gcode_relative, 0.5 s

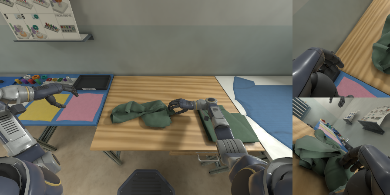R 525 -191 157, 8 61 -79, 10 78 62, 59, tips 15 11 125, 21 84 126, 4 85 126, -12 85 121, -28 87 109. L 445 387 372, 21 -15 -96, -78 57 -26, 60, tips 15 -9 124, 21 -84 125, 4 -84 125, -13 -84 122, -28 -87 109. Base. Head 0 49. Camera 111 1 776, 66 0 -75, 0 -100 0

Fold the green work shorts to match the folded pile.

T1 G91 G1 X0.4 Y0.8 Z-0.2 A-0.7 B0.1 C0.1 S50.9
T1 M100 (thumb) 0.6 7.8 0.0
T1 M100 (index) 0.3 -4.2 0.5
T1 M100 (middle) 0.0 -5.0 0.0
T1 M100 (ring) 0.2 -5.2 0.1
T1 M100 (little) 0.0 -5.0 0.0
T2 G91 G1 X0.0 Y0.0 Z0.0 A0.0 B0.0 C0.0 S59.3
